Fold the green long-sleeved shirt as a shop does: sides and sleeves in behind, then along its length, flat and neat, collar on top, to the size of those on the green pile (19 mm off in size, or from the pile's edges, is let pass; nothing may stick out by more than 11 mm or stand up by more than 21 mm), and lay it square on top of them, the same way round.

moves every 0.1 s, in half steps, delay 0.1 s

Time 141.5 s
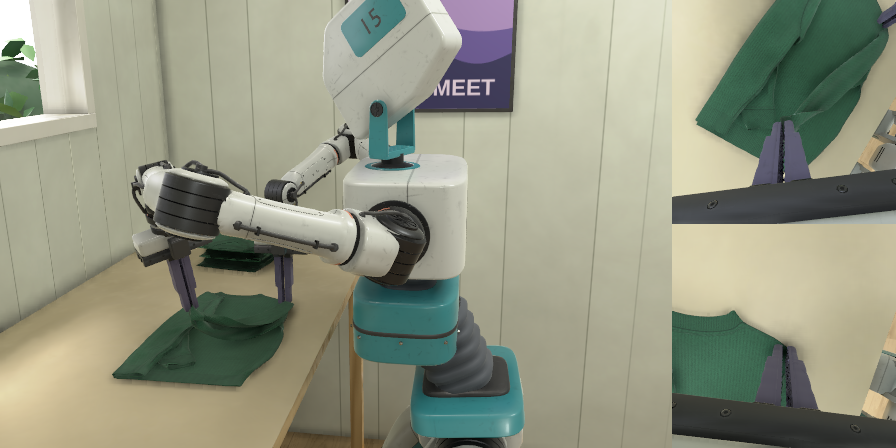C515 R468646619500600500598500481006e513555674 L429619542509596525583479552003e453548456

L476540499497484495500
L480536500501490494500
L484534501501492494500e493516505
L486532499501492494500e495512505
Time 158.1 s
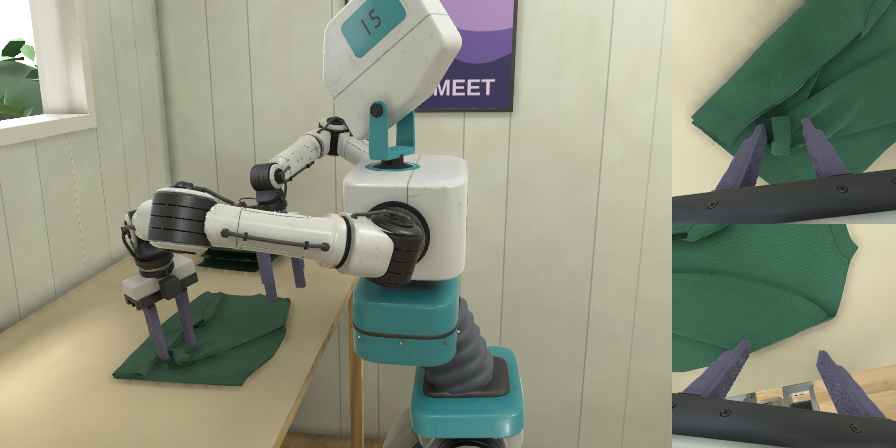C515 R471632598513599493559498581094e500551666 L421640543509598516571483569050e447555466

R500488518503532503491e522494511 L510512494484500509506
R500488520503532503500 L513512495484500509500
R500490520504534501492 L512512492486500509500
R497492522506534501500 L500506492
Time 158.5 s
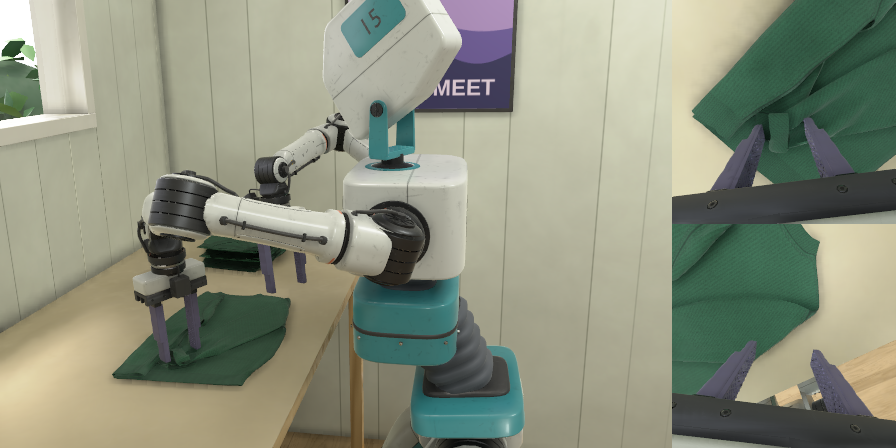C515 R471630602510599493578497563077e505550668 L423642542503600504571495570056e447552472

R497492522505532503492 L488502487498500502500
R499492522503532503500 L480500479
R499492522504534501492 L473500474
R500492520506534501500 L469500471e503500486
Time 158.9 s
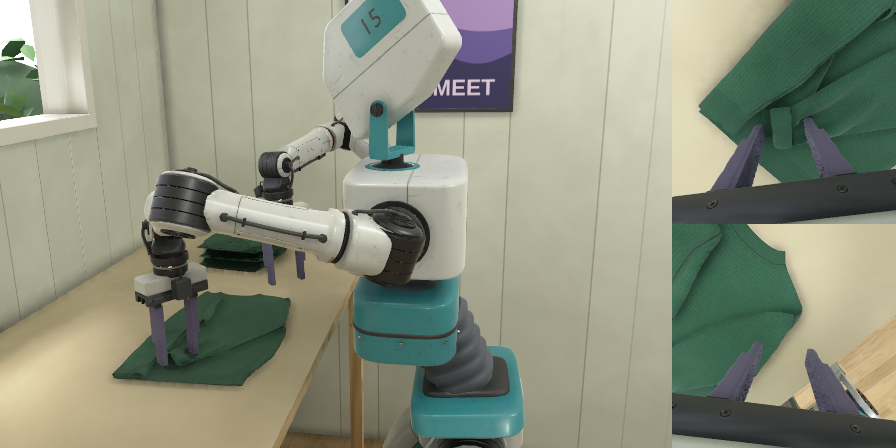C515 R471628606506600494590497544061e510549671 L422643539500600501572500570056e447552472

R498494520505532503492 L469502471
R498494518503532503500 L476500477
R499496516504534501491e512490503 L485498483500502500494
R499496514506534501500 L492488488500508500500
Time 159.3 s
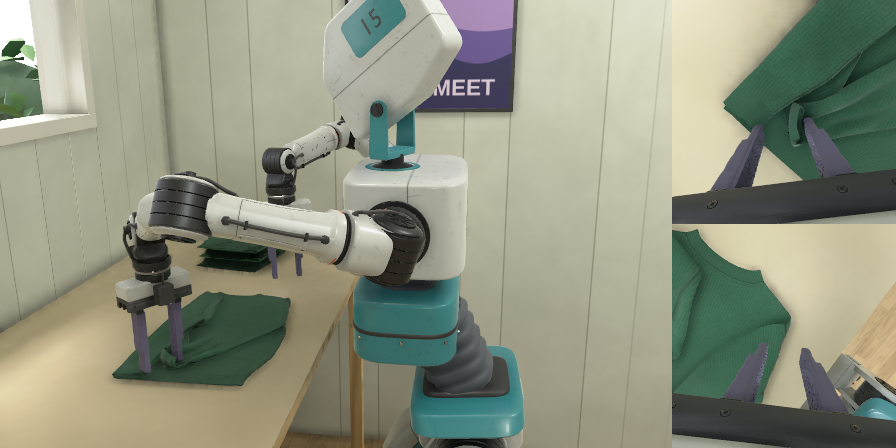C515 R470626611503600496599498515045e514549673 L415643532500600501572499570056e448552468

R499496512505532503492 L497478493498512500489
R500498510505532503500 L503466497498514500500
R499500506504530501500 L505456497500516500495
R500500502502518500500 L505458495500514500500
